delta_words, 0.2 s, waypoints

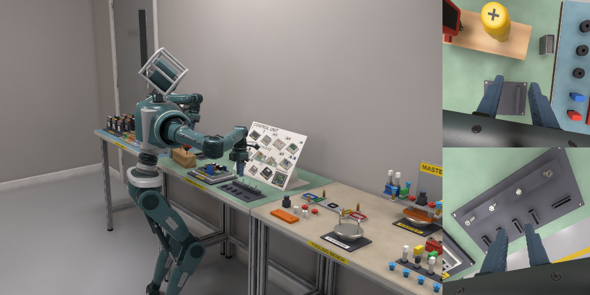R 92 777 2198, 0 100 0, 33 0 -95, 25. L -197 711 2760, -23 97 -11, -46 -1 89, 36. Base. Camera 880, 0 28 96, 100 0 0

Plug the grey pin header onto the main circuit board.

R right 0 L right 0 B499500524
